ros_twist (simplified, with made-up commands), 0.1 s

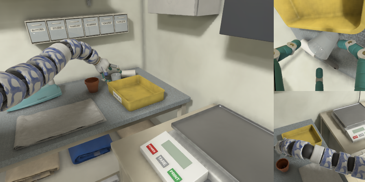R 1063 -430 910, 51 -48 -72, 33 88 -35, 87, tips 0 -52 146, 45 26 146, -45 26 146. Camera -10 -560 1321, 89 -1 -45, -4 -100 -4

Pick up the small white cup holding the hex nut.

twist: {linear: {x: 0.022, y: -0.035, z: -0.081}, angular: {x: 0.00, y: 0.00, z: 0.00}}
gripper: {position: 0.082}
thumb: {thumb_x: 0.000, thumb_y: 0.053, thumb_z: 0.000}
index: {index_x: -0.043, index_y: -0.021, index_z: 0.000}
middle: {middle_x: 0.043, middle_y: -0.021, middle_z: 0.000}
